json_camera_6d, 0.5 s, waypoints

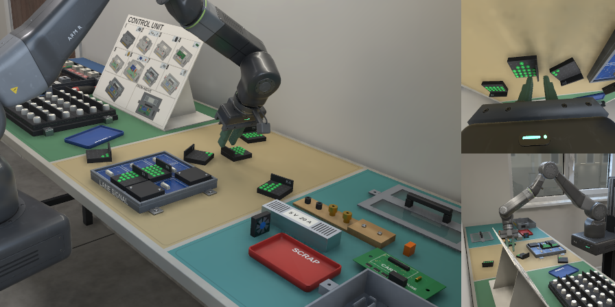R -7 -33 1296, -33 62 71, -82 18 -54, 22. Base. Camera 1327, 5 -92 -38
{"arm": {"position": [-0.007, -0.033, 1.296], "rotation": [0.463, 0.762, -0.453, -0.822, 0.178, -0.540], "gripper": 0.022}, "base": [0.000, 0.000, 0.000]}

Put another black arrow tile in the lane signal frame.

{"arm": {"position": [-0.008, -0.016, 1.303], "rotation": [0.460, 0.763, -0.454, -0.826, 0.180, -0.534], "gripper": 0.000}, "base": [0.000, 0.000, 0.000]}
